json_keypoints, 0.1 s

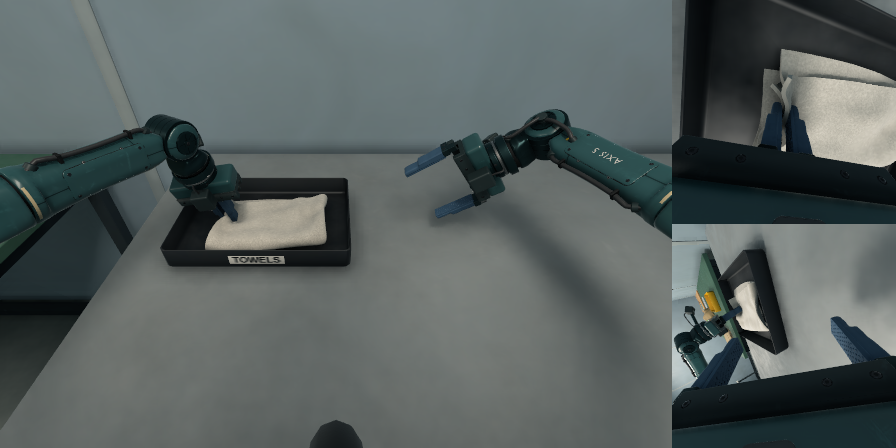R 632 -173 898, 13 78 -61, -1 -61 -79, 110. L 644 219 832, 28 -15 -95, 0 -99 16, 7. Base. Head 0 40. Camera 114 0 1254, 77 0 -64, 0 -100 0
{"right": {"points": [616.1, -266.5, 971.2, 632.3, -132.8, 949.2, 631.3, -212.5, 846.9]}, "left": {"points": [609.8, 237.5, 945.7, 643.8, 206.0, 834.2, 643.6, 232.6, 829.9]}, "base": [0.0, 0.0, 0.000], "head": [0.000, 0.699]}

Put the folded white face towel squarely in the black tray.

{"right": {"points": [616.1, -266.5, 971.0, 632.3, -132.9, 949.0, 631.3, -212.5, 846.6]}, "left": {"points": [609.8, 238.8, 944.3, 643.8, 187.8, 835.9, 643.6, 253.8, 825.3]}, "base": [0.0, -0.1, 0.000]}
